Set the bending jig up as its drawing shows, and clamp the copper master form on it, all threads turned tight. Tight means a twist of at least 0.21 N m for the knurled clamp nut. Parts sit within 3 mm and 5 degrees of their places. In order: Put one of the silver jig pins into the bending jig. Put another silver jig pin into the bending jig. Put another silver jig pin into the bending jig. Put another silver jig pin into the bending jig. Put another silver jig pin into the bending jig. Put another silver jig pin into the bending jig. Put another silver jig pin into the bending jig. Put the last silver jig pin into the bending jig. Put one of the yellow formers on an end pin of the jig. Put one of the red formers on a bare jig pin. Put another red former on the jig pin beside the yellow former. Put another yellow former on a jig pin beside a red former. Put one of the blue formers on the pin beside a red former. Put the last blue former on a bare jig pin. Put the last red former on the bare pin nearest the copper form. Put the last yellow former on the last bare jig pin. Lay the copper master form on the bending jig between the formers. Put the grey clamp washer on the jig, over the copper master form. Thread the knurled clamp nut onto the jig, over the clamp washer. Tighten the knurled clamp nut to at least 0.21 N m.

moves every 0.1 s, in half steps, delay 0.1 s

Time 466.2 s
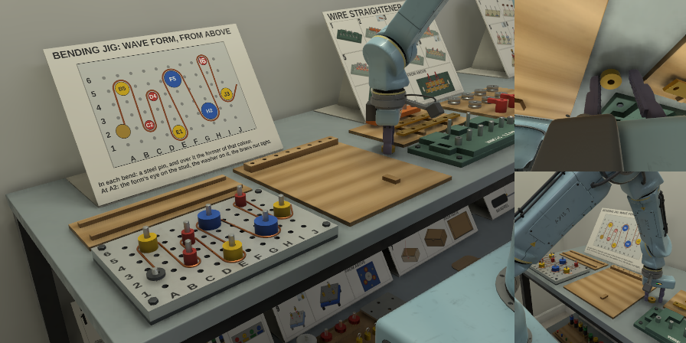C522 R560591495500600500533500594037e594483449

hold
hold
hold
hold
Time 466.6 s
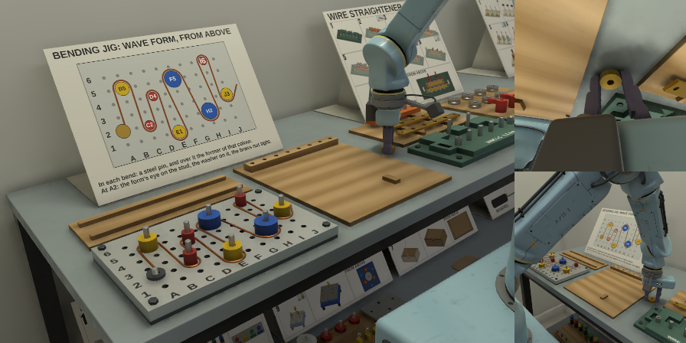C522 R560591495500600500533500594027e594483449

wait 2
R500488500
R498474499
R490450489500498500500
R477434474500496500500
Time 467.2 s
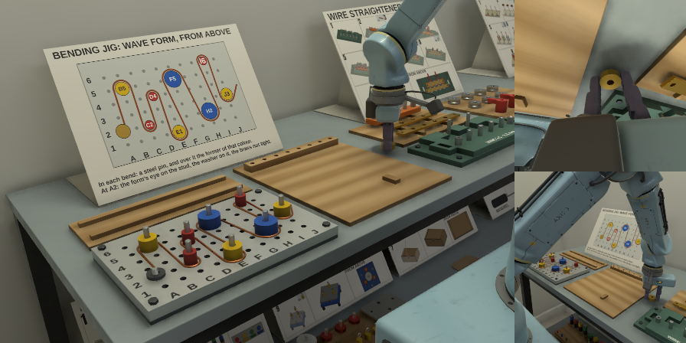C522 R560589495500600500533500594027e594481448

R461436452500494500500e493460450
R446452436500492500500
R437474428500490500500
R431492422499490502500
